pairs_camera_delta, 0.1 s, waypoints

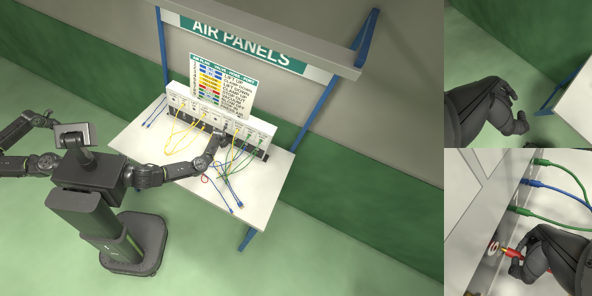R 0 -54 1700, -28 -17 94, 66 68 32, 4, tips 14 26 91, 15 47 93, 5 38 53, -8 37 46, -18 35 42. L -930 -117 1404, 54 46 71, 61 37 -70, 14, tips 14 -21 90, 14 -58 91, 5 -37 62, -8 -34 56, -18 -33 50. Base. Camera 2212, 10 -58 -81

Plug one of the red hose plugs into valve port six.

R: position x=+6 y=-6 z=-1 rotation rx=+0.0 ry=-0.4 rz=+0.0 grip=-4 thumb thumb_x=+4 thumb_y=+23 thumb_z=-15 index index_x=+6 index_y=-23 index_z=-20 middle middle_x=+0 middle_y=+0 middle_z=+0 ring ring_x=+0 ring_y=+0 ring_z=+0 little little_x=-1 little_y=+1 little_z=-1 | L: rotation rx=-0.2 ry=-0.2 rz=-0.3 grip=+1 thumb thumb_x=+0 thumb_y=+0 thumb_z=+1 index index_x=+0 index_y=-1 index_z=+0 middle middle_x=+0 middle_y=+0 middle_z=+0 ring ring_x=+0 ring_y=+0 ring_z=+0 little little_x=+0 little_y=+0 little_z=+0 | base forward=+0 left=+0 turn_left=+0.0
